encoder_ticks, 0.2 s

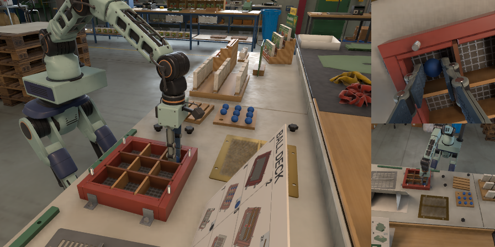R joints 14 57 9 65 -9 59 -17, 657 -101 43, -1 0 -100, 23 -97 0, 28. Torso joints 338. Base. Camera 1030 -649 500, -46 76 -46, 85 52 0
2206,2702,2151,2783,1943,2718,1852,28,338,0,0,2048

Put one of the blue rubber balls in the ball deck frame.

2206,2703,2151,2786,1943,2713,1853,23,338,0,0,2048
